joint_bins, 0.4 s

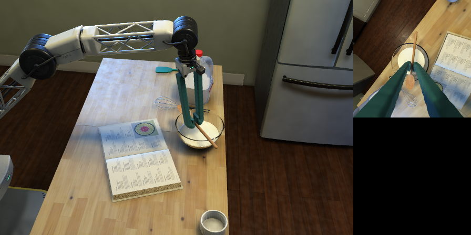R joints -5 40 43 4 89 -120, 1102 119 109, 13 9 -99, -81 -56 -16, 10. Torso joints 171. Camera 1120 -1105 1128, -6 77 -64, 99 10 3

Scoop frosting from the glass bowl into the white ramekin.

122 124 128 111 123 131 0 128
